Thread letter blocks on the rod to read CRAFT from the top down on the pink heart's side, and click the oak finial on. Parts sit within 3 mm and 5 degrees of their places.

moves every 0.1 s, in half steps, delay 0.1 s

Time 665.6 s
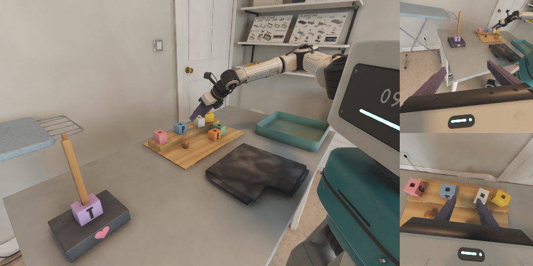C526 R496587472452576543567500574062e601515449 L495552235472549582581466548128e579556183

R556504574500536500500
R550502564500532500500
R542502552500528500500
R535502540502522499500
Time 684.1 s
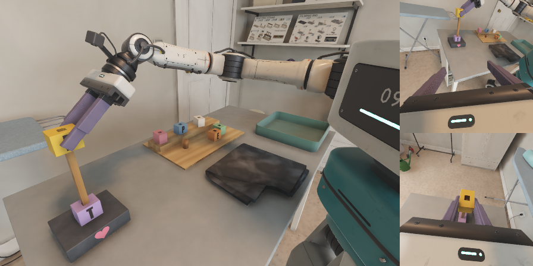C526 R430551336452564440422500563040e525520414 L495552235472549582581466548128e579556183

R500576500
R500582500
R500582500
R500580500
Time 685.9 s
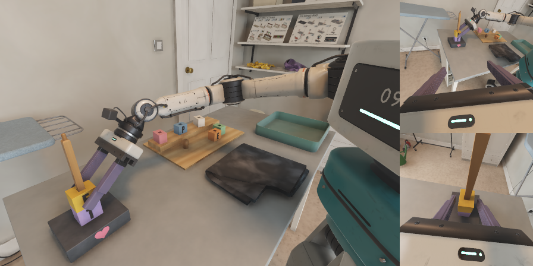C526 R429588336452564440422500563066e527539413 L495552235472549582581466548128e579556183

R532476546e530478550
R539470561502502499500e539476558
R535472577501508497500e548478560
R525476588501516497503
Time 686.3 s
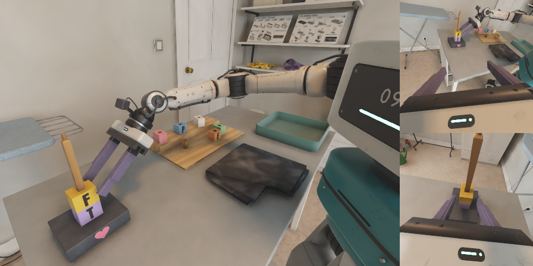C526 R436584345451564441423499563066e534535423 L495552235472549582581466548128e579556183

R510482599501526497500
R503492606501532497500
R506498604502536496500
R513500599503538498500
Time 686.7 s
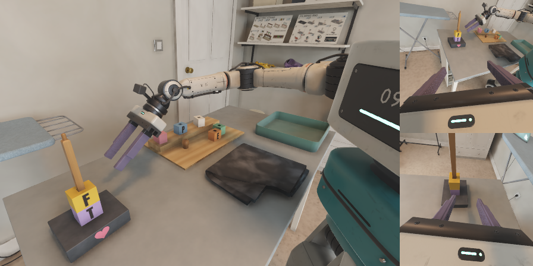C526 R439580366442565451435500576068e545531434 L495552235472549582581466548128e579556183

R521500597503536498500
R529502595502536496500
R532504593500538496500
R534506592501538497500
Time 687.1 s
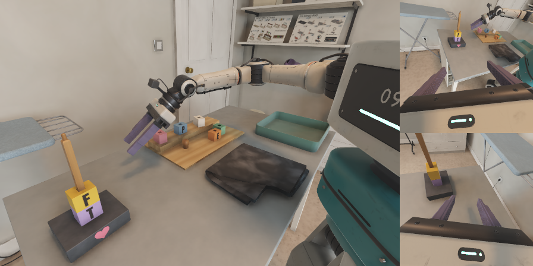C526 R443580385433567468456500590069e556528442 L495552235472549582581466548128e579556183

R537506590502536496500
R541504588500536496500
R545506587500538496500
R545506587501538497500
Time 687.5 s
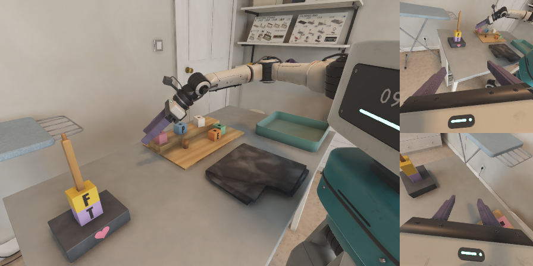C526 R452581407429569490486500599069e568526446 L495552235472549582581466548128e579556183

R547506586501538497500
R550508584500538496500
R553508585500536496500
R553508585500536496500
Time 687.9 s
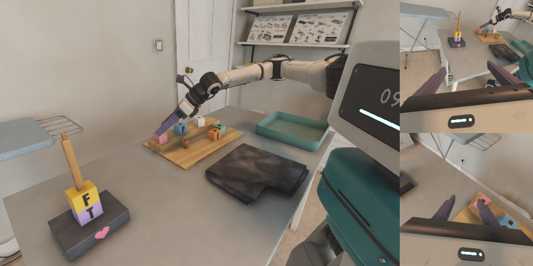C526 R463582426430571510515500599069e578524449 L495552235472549582581466548128e579556183

R554508582500538496500
R555508581500538496500
R558508582498538497500
R558508582498536497500
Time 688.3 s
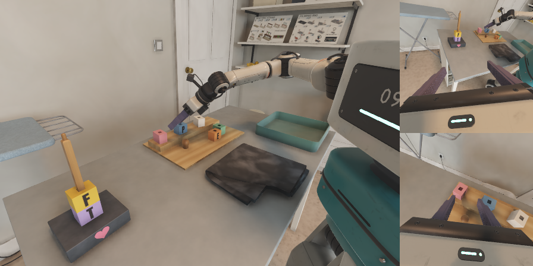C526 R475584444438573529542500591069e587522450 L495552235472549582581466548128e579556183

R560508581498536497500
R562508580500538496500
R561508578500538496500
R560508576499536498500e523498500
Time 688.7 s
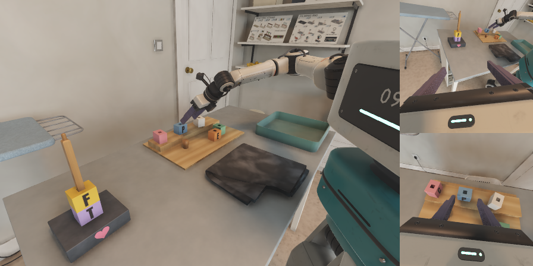C526 R487585460448574541563501578069e594519450 L495552235472549582581466548128e579556183

R556508567499532498500e522500501
R546506554499526498500
R537506546499522498500
R530506535499518498500
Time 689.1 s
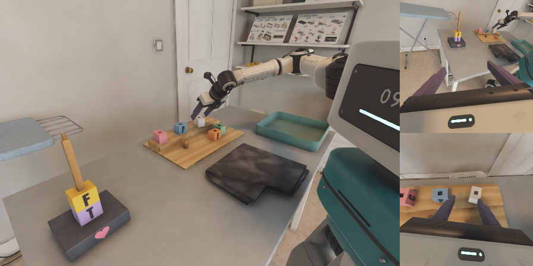C526 R500587477462576553582500558069e598518450 L495551235472549582581466548128e579556183

R517502518499510498500
R506500506
hold
hold
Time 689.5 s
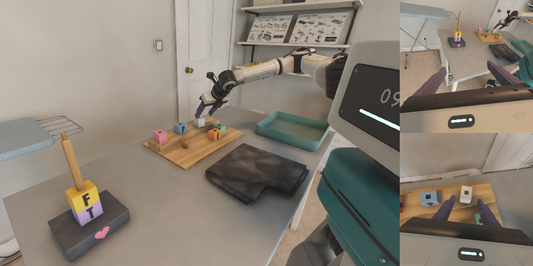C526 R505588481468577556586500551069e599518450 L495552235472549582581466548128e579556183

R494510506
R489522513
R485532521
R483538526
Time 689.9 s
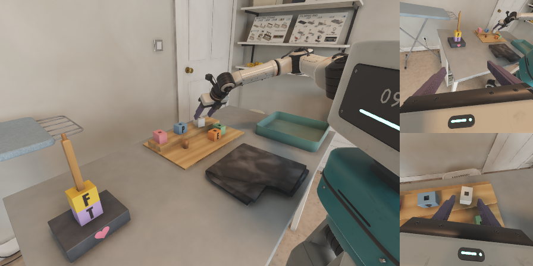C526 R503590483468577556586500551069e598518450 L495552235472549582581466548128e579556183

R484540528
R485536525
R486530520
R492522514
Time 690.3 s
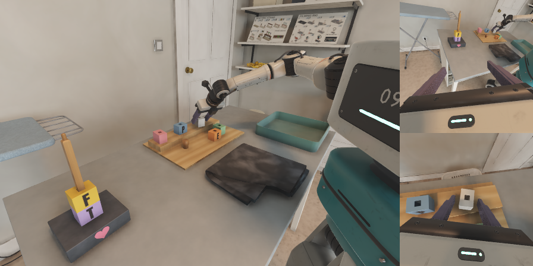C526 R499599489468577556586500551069e592521450 L495552235472549582581466548128e579556183

R495510508
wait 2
R500500500500500500460
R501500502500500500460
R500500500500500500460
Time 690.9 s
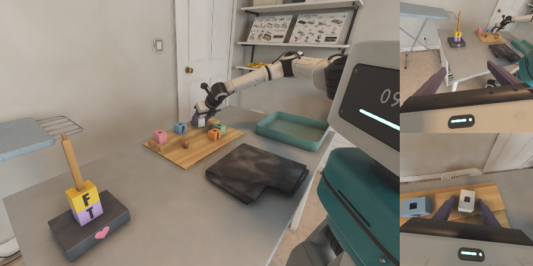C526 R499601491467577556586500551069e590521450 L495552235472549582581466548128e579556183

hold
R500500500500500500460
R500500500
hold
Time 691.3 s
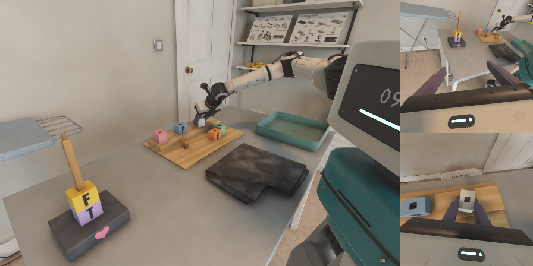C526 R499601491468577556586500551040e590521450 L495552235472549582581466548128e579556183

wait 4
R500482500
R499462498
R495438491500502500500
R487424478
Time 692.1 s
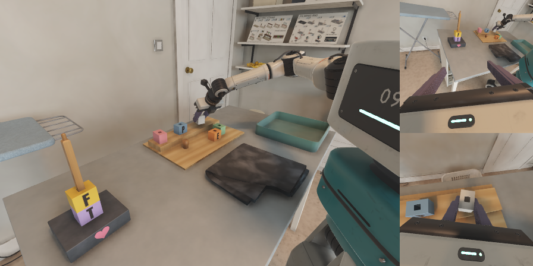C526 R498596490468577556586500551040e591521450 L495552235472549582581466548128e579556183

R473428455500504500500
R460442433500506500500
R451454418500508500500
R449464411500508500500
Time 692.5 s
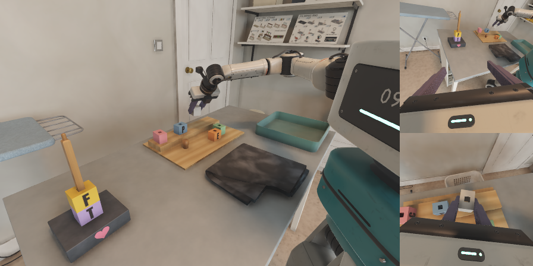C526 R492581479469577557588500548040e588521450 L495552235472549582581466548128e579556183

R451470406500508500500e422508491
R454476404500508500500
R456480403500506500500
R461490400500506500500
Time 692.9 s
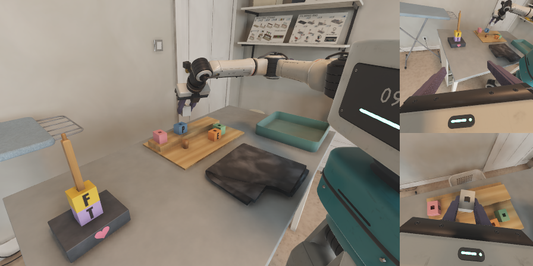C526 R482575461472577558590500543040e572523448 L495551235472549582581466548128e579556183

R463494396500506500500
R467500394500506500500
R472508395500506500500e422506456
R479516394500504500500
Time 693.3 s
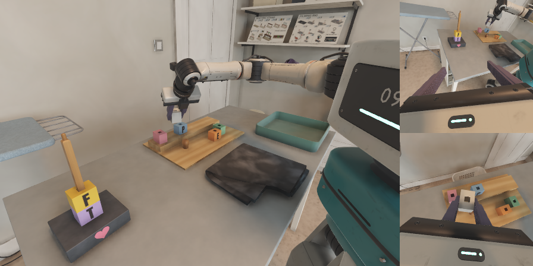C526 R473574436475577559592500538040e553526440 L495552235472549582581466548128e579556183

R483524394500504500500
R489532395e433500442
R494538396499502498500e436482440
R498542399e444480441
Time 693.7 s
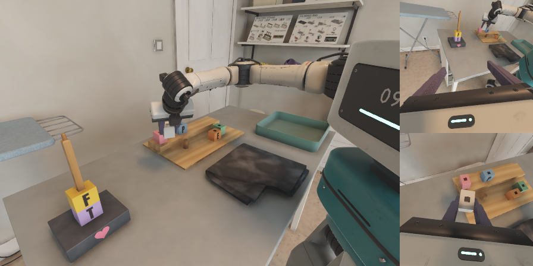C526 R470580413477576561593500536040e538527429 L495552235472549582581466548128e579556183

R502548401498502501500e448480436
R506552405498502501500e449480430
R510554415e459504436
R512550427e471522447
